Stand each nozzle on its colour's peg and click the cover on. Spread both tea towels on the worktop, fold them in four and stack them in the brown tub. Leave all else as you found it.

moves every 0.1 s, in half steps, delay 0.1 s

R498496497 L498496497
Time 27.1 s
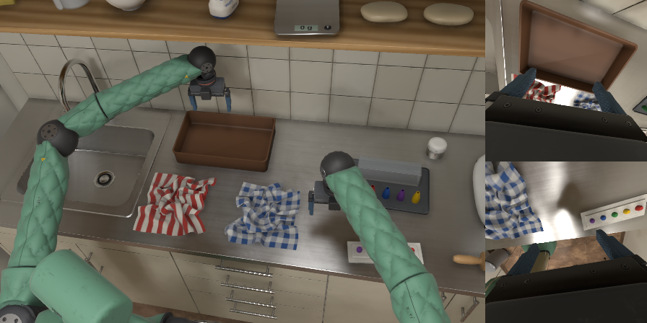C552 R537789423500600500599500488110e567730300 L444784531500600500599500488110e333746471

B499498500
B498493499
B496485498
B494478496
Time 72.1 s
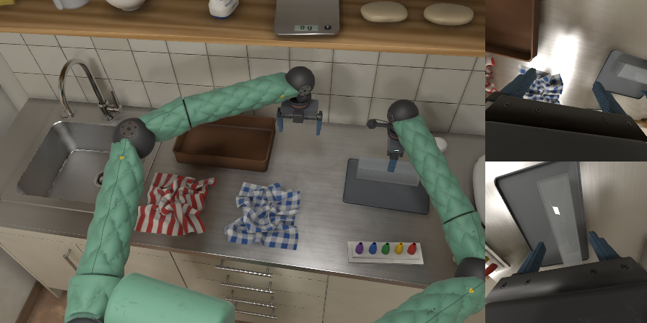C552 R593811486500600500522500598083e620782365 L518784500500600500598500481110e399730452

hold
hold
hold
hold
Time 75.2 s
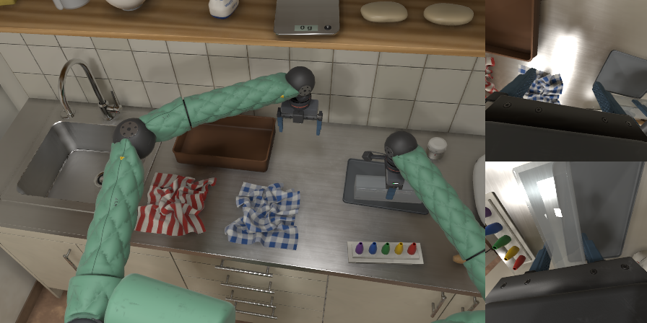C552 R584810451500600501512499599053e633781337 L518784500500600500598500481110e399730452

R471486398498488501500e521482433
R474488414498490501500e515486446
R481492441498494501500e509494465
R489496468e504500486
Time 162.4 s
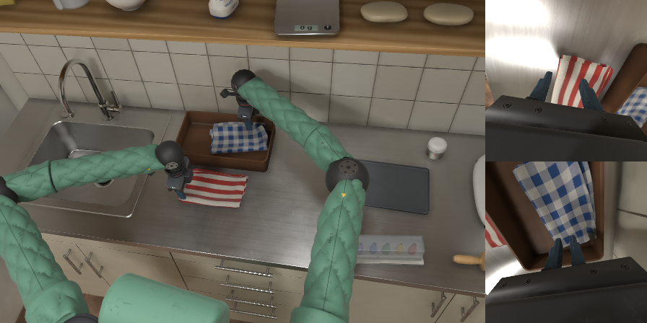C552 R475812534500600500519500598015e545754427 L419818471502600509519491598053e300750423

hold
hold
hold
hold
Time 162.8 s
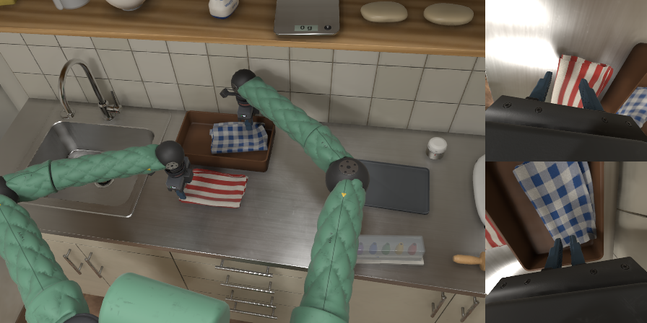C552 R474812533500600500519500598015e545754427 L419818471502600509519491598053e300750423

R502496495
hold
hold
hold
R509522495500494500507
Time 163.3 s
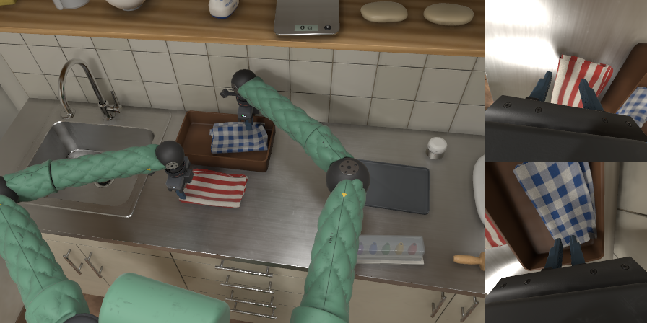C552 R475812533500600500519500598015e546754426 L419818471502600509519491598053e300750423

R517548494500488500514
R523564494500486500500
R521562495500486500500
R515554495
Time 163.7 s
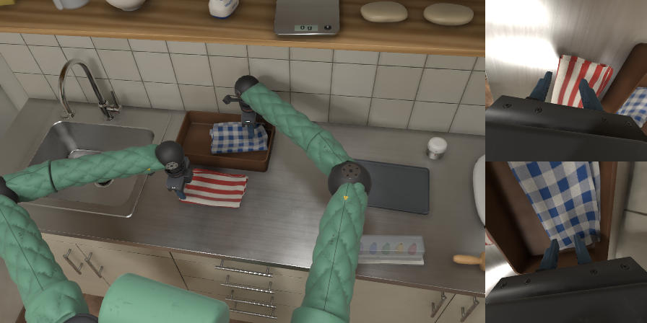C552 R478822533500600500511500599029e548760426 L419818471502600509519491598053e300750423

R509544495500496500500e479528505
R505536496
R502528495502500499500
R488520485502508499500
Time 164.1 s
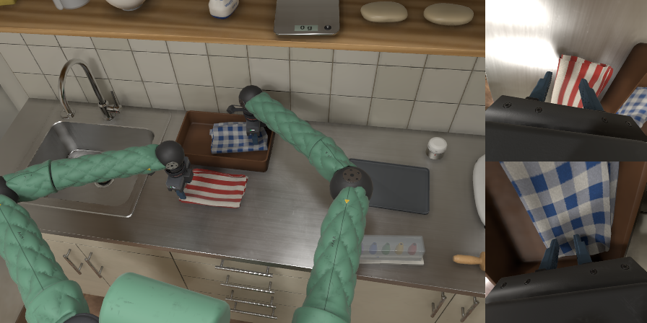C552 R479832532500600500508500600029e549764425 L419818471502600509519491598053e300750423

R475506477500514500500
R466498469500516500500
R465496468500516500500
R465496468500518500500
